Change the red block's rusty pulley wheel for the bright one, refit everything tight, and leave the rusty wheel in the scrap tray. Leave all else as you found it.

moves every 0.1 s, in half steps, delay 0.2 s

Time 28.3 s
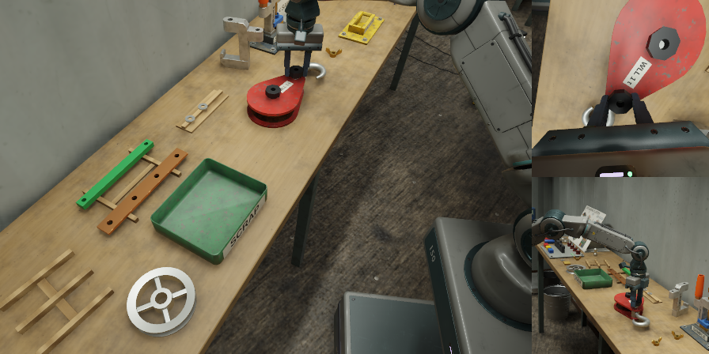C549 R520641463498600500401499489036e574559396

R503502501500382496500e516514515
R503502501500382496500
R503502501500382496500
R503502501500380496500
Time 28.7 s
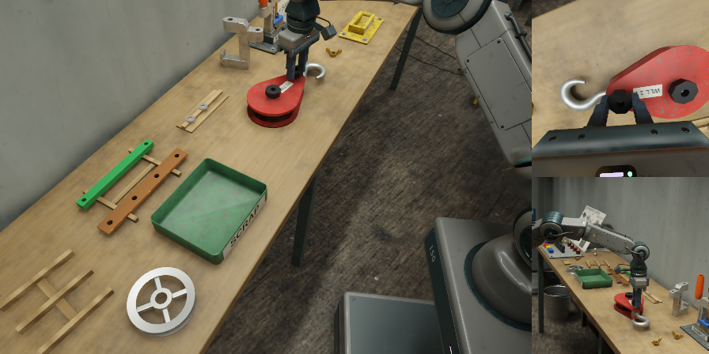C549 R520641463498600499441499419036e578561399

R503502501501380497500
R503504501501382497500e516514513
R503504501501382497500
R503504501501382497500
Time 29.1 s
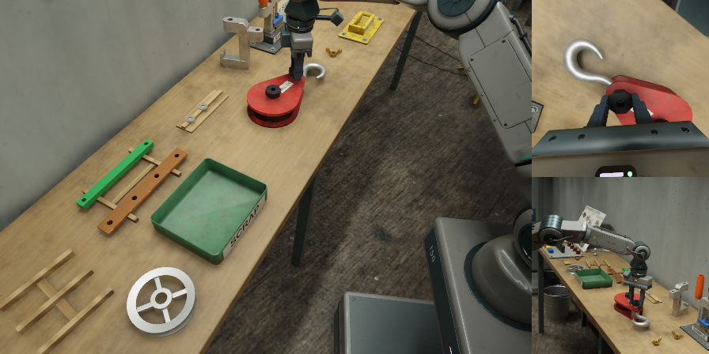C549 R520641463499600499521499402036e581564401

R503504501501382497500
R503504501501382497500
R503504501500382496500e513518512
R503504501500382496500
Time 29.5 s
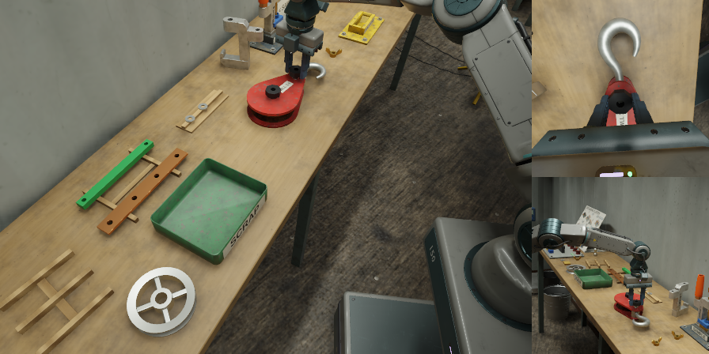C549 R520641463499600499586501450036e584566403

R503504501500382496500
R504506500500386496500
R504506500500418496500
R504506500500454496500
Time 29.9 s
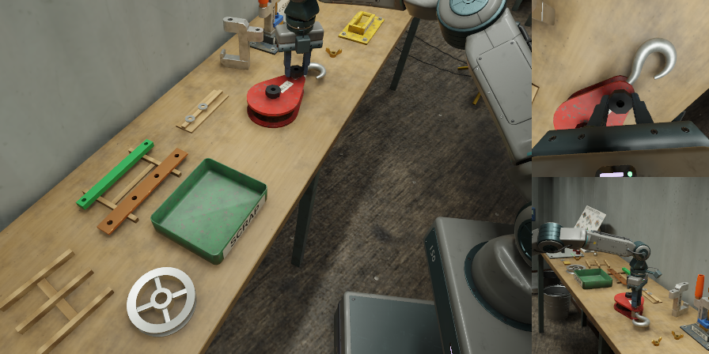C549 R520641463499600500595501530036e586569406

R504506500500482496500
hold
hold
R504506500501500497514
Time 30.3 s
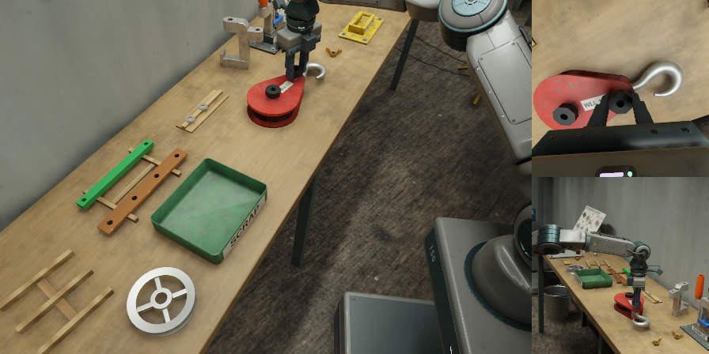C549 R520640463499600500576501565036e587570406

hold
hold
hold
R497498499499508498500
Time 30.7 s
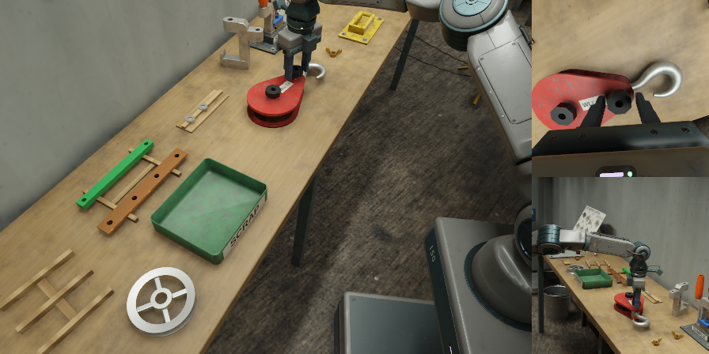C549 R521641463499600500575501566050e588570406

R500498500500546500500
R499500498502590499500e494494496
R499498498503614501500
R498500501501618502500
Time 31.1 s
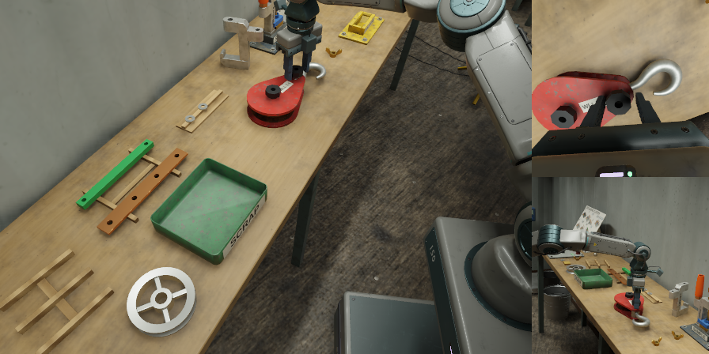C549 R521641463500600500583500556050e587570406

R501498502501618502500
R500498500500618500500
R499498498502618499500
R500500500503618501500
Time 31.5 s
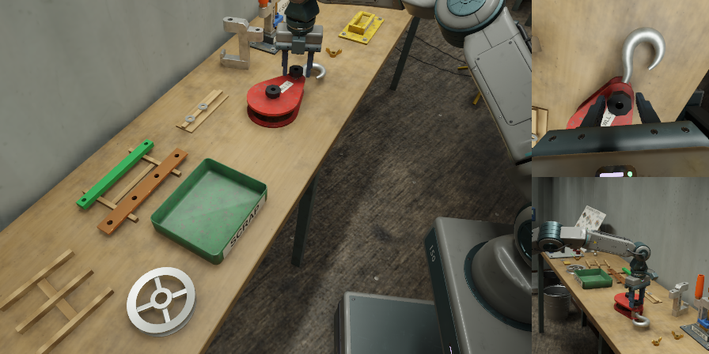C549 R521641463500600500598500479050e585568404

R499498498503618501500e490488491
R500500500501618502500
R498500501501618502500
R500498500501618502500
